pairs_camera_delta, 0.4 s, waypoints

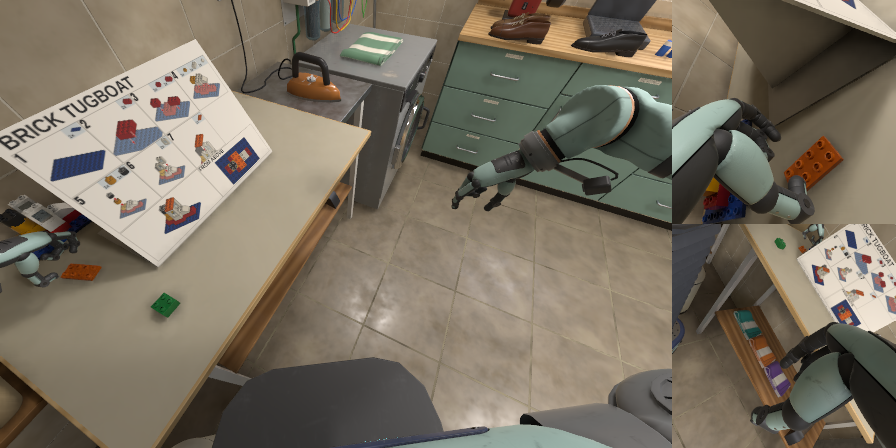R 257 -35 483, -1 59 81, -100 -6 3, 32, tips 12 9 104, 13 69 105, 5 37 62. L -525 80 500, -1 59 81, -8 81 -58, 27, tips 13 -12 91, 13 -66 91, 5 -36 62. Base. Camera 1392, 1 -59 -81

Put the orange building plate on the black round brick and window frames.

R: position x=+0 y=+0 z=+0 grip=-1 thumb thumb_x=+0 thumb_y=-1 thumb_z=+0 index index_x=+0 index_y=-1 index_z=+0 middle middle_x=+0 middle_y=+0 middle_z=+0 | L: position x=+0 y=+23 z=+33 rotation rx=+0.0 ry=+0.0 rz=+0.1 grip=+1 thumb thumb_x=+0 thumb_y=+0 thumb_z=+0 index index_x=+0 index_y=+0 index_z=+0 middle middle_x=+0 middle_y=+0 middle_z=+0 | base forward=+0 left=+0 turn_left=+0.0
